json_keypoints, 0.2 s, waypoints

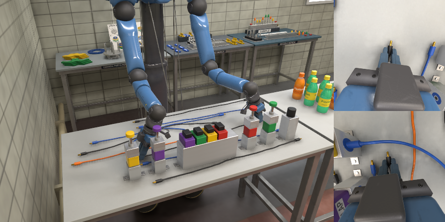R 594 -308 878, 3 -42 -91, -100 -7 0, 12. L 522 408 878, -1 42 -91, 100 3 0, 12. Base. Camera 1566 -521 1629, -83 30 -47, 35 94 -2
{"right": {"points": [590.3, -257.4, 986.6, 609.8, -306.7, 877.7, 577.5, -309.0, 877.7]}, "left": {"points": [523.5, 357.6, 986.4, 538.0, 408.5, 877.5, 505.6, 407.4, 877.6]}, "base": [0.0, 0.0, 0.000]}

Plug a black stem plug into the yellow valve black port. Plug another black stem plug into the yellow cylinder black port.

{"right": {"points": [590.4, -257.4, 986.6, 603.7, -307.1, 877.7, 583.7, -308.5, 877.7]}, "left": {"points": [523.5, 357.6, 986.5, 531.8, 408.3, 877.6, 511.8, 407.7, 877.6]}, "base": [-0.2, 0.1, 0.000]}
